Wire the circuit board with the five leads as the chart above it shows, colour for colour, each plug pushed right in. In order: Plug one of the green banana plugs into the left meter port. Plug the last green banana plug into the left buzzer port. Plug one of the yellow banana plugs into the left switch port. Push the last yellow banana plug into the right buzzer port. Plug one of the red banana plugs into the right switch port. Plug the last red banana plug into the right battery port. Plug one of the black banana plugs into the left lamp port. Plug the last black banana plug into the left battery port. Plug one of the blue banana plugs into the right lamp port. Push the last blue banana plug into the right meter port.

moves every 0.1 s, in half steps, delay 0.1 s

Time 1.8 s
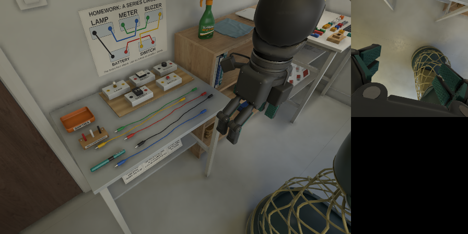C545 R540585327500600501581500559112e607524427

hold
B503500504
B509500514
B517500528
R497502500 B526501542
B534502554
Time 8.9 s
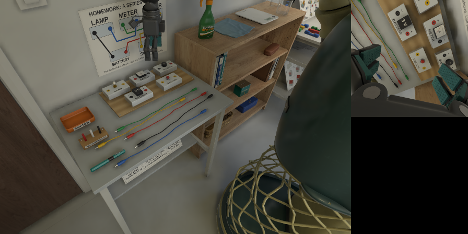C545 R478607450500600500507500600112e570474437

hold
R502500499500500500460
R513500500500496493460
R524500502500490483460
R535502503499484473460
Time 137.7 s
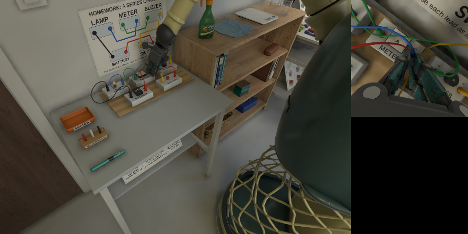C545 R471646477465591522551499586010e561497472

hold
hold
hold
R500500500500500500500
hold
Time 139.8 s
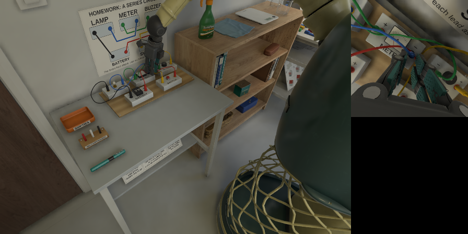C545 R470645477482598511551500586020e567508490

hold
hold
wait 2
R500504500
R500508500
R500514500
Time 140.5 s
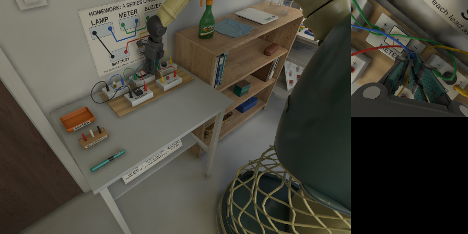C545 R470645477482598511551500586010e567508490

R500518500
R500522500
R500526500
R501530502
R498502501499500498500
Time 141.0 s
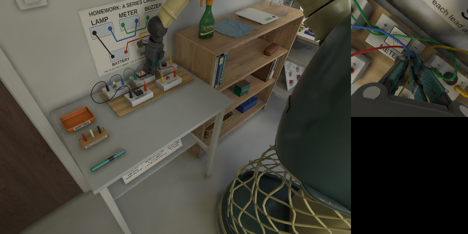C545 R470645477480597512551500586010e566507489

R500502500
hold
hold
hold
hold
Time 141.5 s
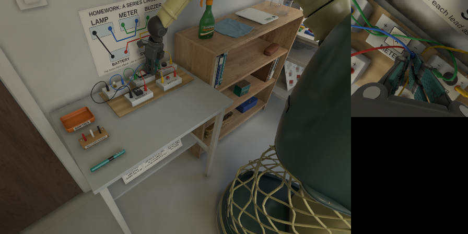C545 R470645477480597512551500586010e567507489

R500500500500500500500
hold
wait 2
R500500500500500500514
R500500500500500500509
hold
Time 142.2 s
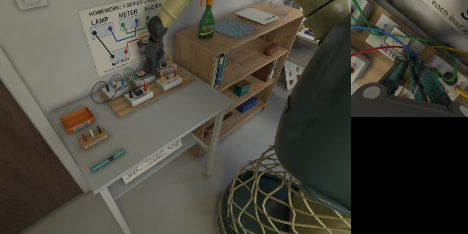C545 R470645477480597511551500586017e567507489

hold
R500500500499500498500
R500498500496500491500
R503498500492500486500
R503500500494500489500
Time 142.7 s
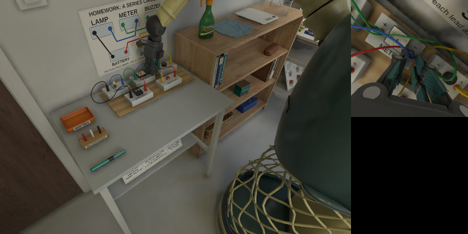C545 R470645477485598509551500586020e567509491

hold
hold
hold
hold
R500500500500500500480
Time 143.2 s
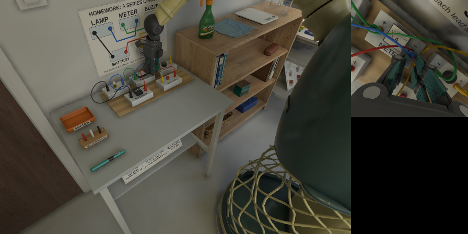C545 R470645477488599508551500586020e567511493

hold
R499498498
hold
hold
hold
R500502500500500500500
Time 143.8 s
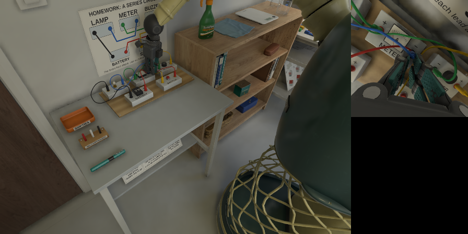C545 R470645477488599507551500586010e567511493

R500506500
R500512500
R501516502
R501522502
R501526502
R501528502
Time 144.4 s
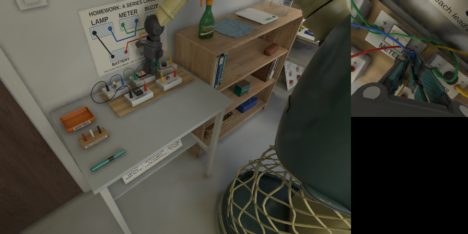C545 R470645477486599508551500586010e566511492

R501534502
R501538502
R498502501499500498500
R500498503498500497500
hold
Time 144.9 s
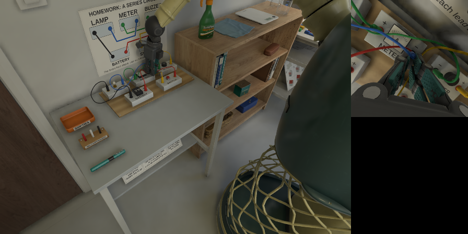C545 R470646477485599508551500586011e566510491

R500500500
hold
R500500500502500499500
R501496502500500497500
R501484502
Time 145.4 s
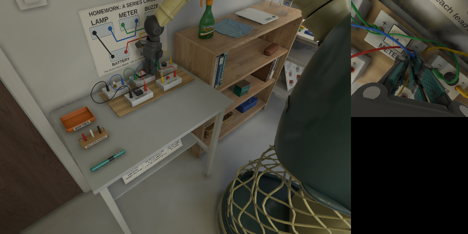C545 R470646477487599508551500586010e566511492

R503470500
R503456498
R506450491e519476498
R507448480e522474496
R509448473e523470490
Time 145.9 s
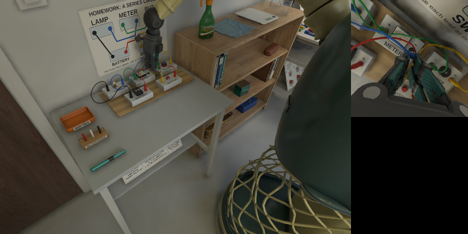C545 R471637476488599508551500586010e570507492

R513466470
R509494476
R502534489
R498554501
R495548516
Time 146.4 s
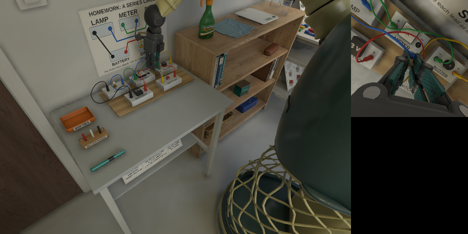C545 R473636471488599508551499586010e571503489

R491528524
R489514528e497522520
R491504527
R495500516
R498500504
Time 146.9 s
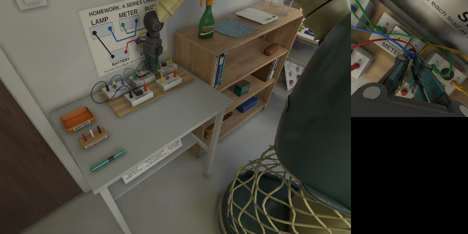C545 R470641477488599507551500586010e568509492

hold
hold
hold
R499502498
R499504498
R499508498
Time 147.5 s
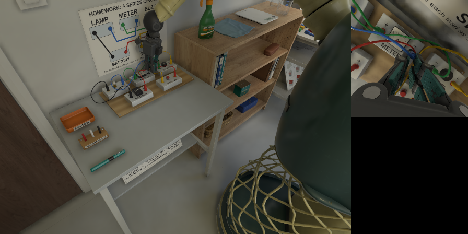C545 R470642477488599507551500586010e568509492

R500510500
R502510499
R502510499
R500512500
R500514500
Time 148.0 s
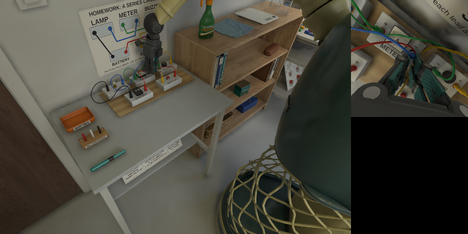C545 R470644477487599507551500586010e567510492

R500514500
R500514500
R500518500
R500522500
R500522500
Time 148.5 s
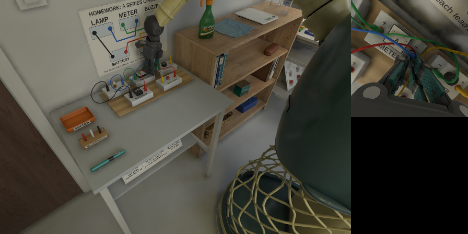C545 R470646477487599508551500586010e565511491

R501522502
R501528502
R498502501500500500500
R498502501498500497500
hold
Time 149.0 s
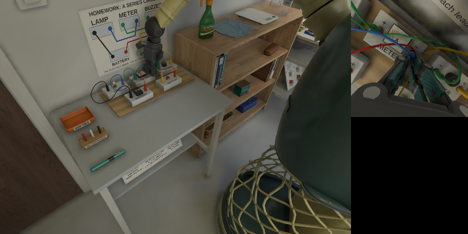C545 R470647477486599509551500586010e565510490

hold
hold
hold
R500500500
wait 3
R500500500500500500514
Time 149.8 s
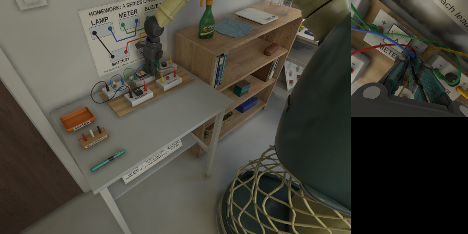C545 R470647477487599507551500586010e565511491

R500500500500500500510
hold
hold
hold
R506486495499500498500
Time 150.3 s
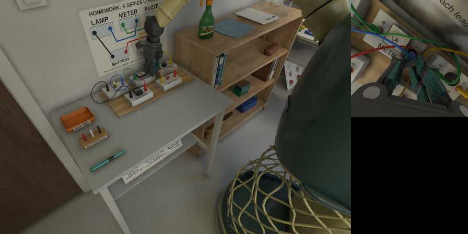C545 R470647477487599508551500586019e565510491

R517464490
R528438484
R536422478e550450497
R539416475e559448498
R540414477e559450495
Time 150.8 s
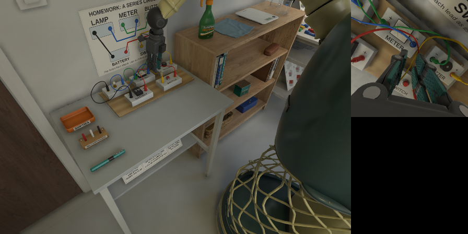C545 R475635474487599507551500586021e573502490

R536422478e555456496
R528436481e543468497
R517460490e526480498
R506484495e510494500
hold
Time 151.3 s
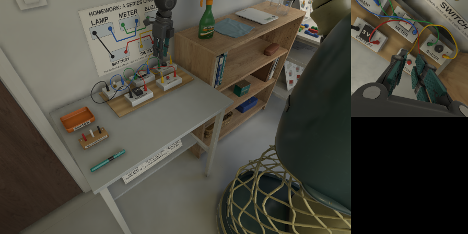C545 R484617469487599507551500586021e586491489

hold
R505496496502500499540
R521484484502502499540
R540470470501504502540
R557458456501504502540e551458481
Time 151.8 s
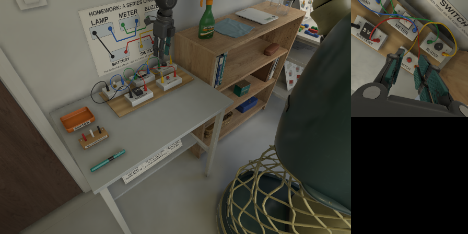C545 R486616468488599508552499586044e588490488

R569452448501506502540e560454480
R572450446500508500536
R570450447500506500500
R561458454500506500500
R547468467e544476485
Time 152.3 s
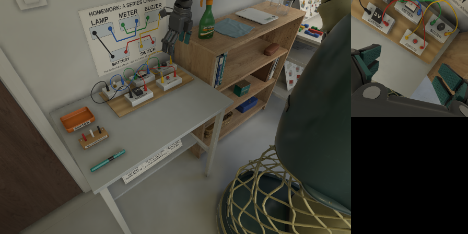C545 R503603455486599509556500583112e603477481

R525484483e525490496
R506494495e506500501
Re498502501
hold
hold
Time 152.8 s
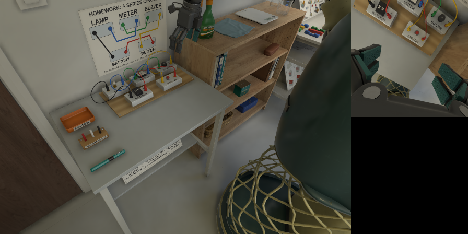C545 R510599451487599510558500582112e610473479

hold
hold
hold
R502500499
hold
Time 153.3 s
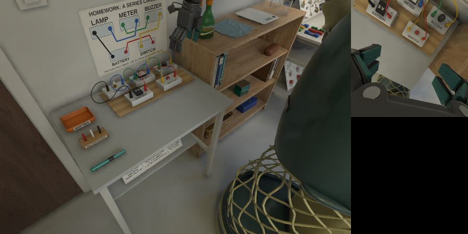C545 R510599450487599509558500582112e609473479

hold
hold
hold
hold
hold
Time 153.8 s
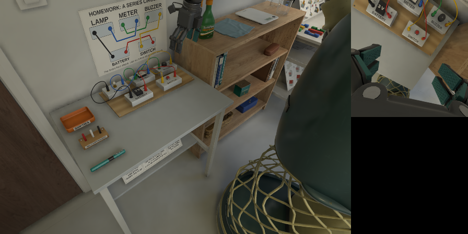C545 R510599450487599509558500582112e610473479

done
